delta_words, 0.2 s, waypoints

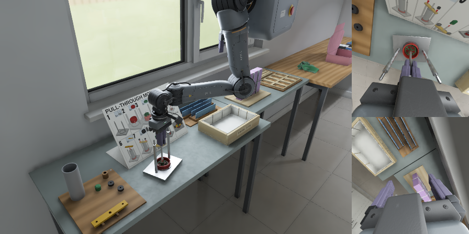R 290 445 1514, 0 100 0, -36 0 93, 94. L -76 656 906, 0 100 0, 59 0 81, 7. Base. Camera 799, -1 51 86, 100 2 0

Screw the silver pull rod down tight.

R right 0 L right 1 down 4 cw 30 close 7 B500500500
